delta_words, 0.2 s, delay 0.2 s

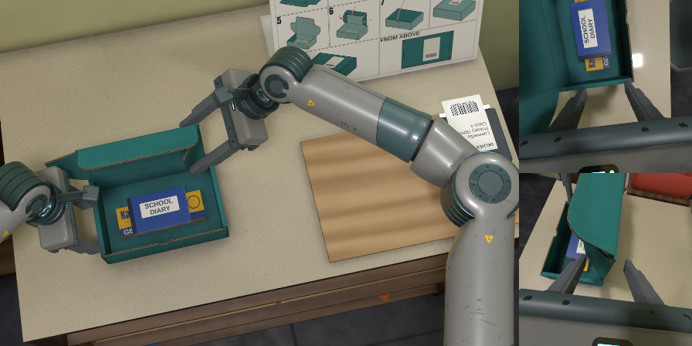R -115 1184 449, -62 77 -16, -25 0 97, 75. L -303 1242 314, 18 98 5, 24 0 -97, 75. Base. Camera 1324, 0 95 32, 100 0 0

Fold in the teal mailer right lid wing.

R left 16 down 1 tipaway 0 L left 1 down 9 near 1 tipaway 0 open 1 B500500500
